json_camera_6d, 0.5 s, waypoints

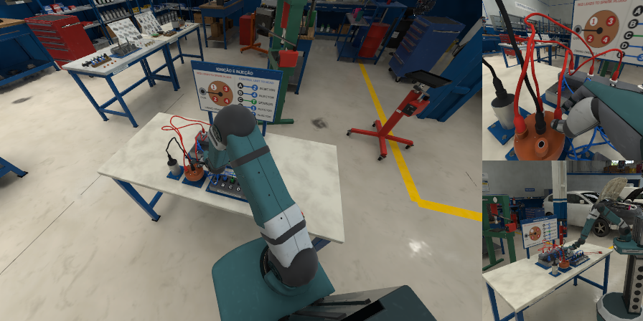R -226 18 925, -60 45 66, 11 -77 62, 6, tips 17 34 124, 15 64 126, 7 45 63. Base. Head -19 49. Camera 1621, 0 -65 -76
{"arm": {"position": [-0.226, 0.018, 0.925], "rotation": [-0.790, -0.448, -0.419, 0.109, -0.775, 0.623], "gripper": 0.006, "thumb": [0.017, 0.034, 0.124], "index": [0.015, 0.064, 0.126], "middle": [0.007, 0.045, 0.063]}, "base": [0.000, 0.000, 0.000], "head": [-0.337, 0.860]}

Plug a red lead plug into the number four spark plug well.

{"arm": {"position": [-0.218, 0.007, 0.911], "rotation": [-0.787, -0.455, -0.415, 0.110, -0.767, 0.632], "gripper": 0.010, "thumb": [0.016, 0.030, 0.124], "index": [0.015, 0.066, 0.125], "middle": [0.007, 0.044, 0.072]}, "base": [0.000, 0.000, 0.000], "head": [-0.338, 0.859]}
